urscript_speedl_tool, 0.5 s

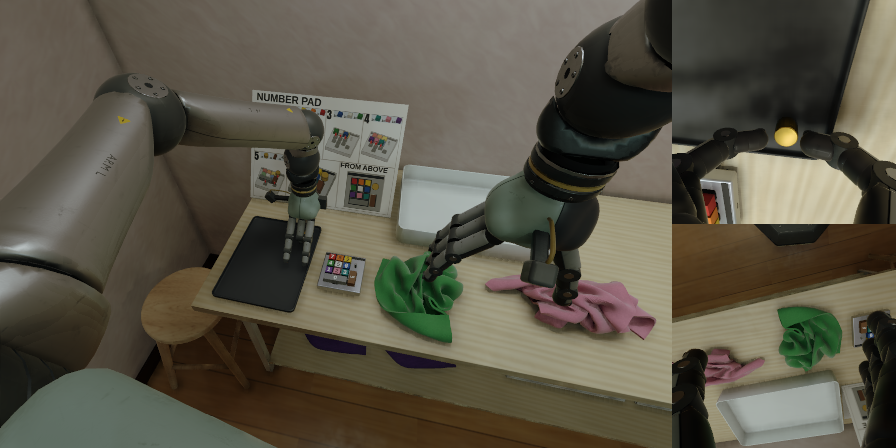R 192 323 212, 0 100 0, -93 0 35, 126, tips 0 -75 145, 23 74 147, 0 74 147, -23 74 147. L -76 634 546, -1 100 -6, 20 6 98, 23, tips 0 22 129, 23 -103 129, 0 -20 130, -23 -102 129. Base. Camera 1452, 0 74 68, 100 0 0

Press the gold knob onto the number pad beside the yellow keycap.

speedl(in_tool([0.000, 0.000, 0.000, 0.00, 0.00, 0.00]), a=5) # right
rq_move(0) # right
set_thumb([0.000, 0.000, 0.000]) # right
set_index([0.000, 0.000, 0.000]) # right
set_middle([0.000, 0.000, 0.000]) # right
set_ring([0.000, 0.000, 0.000]) # right
speedl(in_tool([0.000, 0.000, 0.002, 0.00, 0.00, -0.01]), a=5) # left
rq_move(229) # left
set_thumb([0.000, -0.010, 0.000]) # left
set_index([0.000, 0.000, 0.000]) # left
set_middle([0.000, 0.012, -0.001]) # left
set_ring([0.000, 0.000, 0.000]) # left
set_base([0.000, 0.000, 0.000])
